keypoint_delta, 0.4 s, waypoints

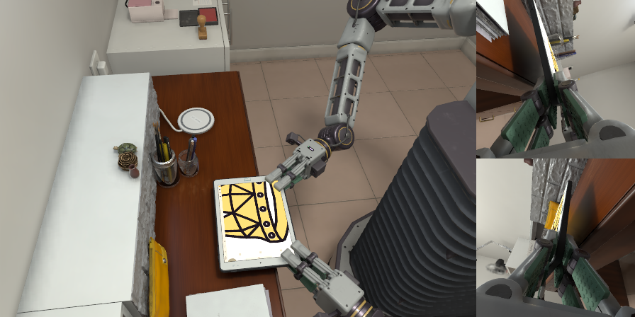R 100 698 508, -75 1 -66, 1 100 1, 9. L 124 697 320, -67 0 74, 1 -100 0, 9. Camera 1480, 1 77 64, 100 -1 0

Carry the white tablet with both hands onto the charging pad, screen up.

R484479647500509500499491501 L483480647501509500501491500
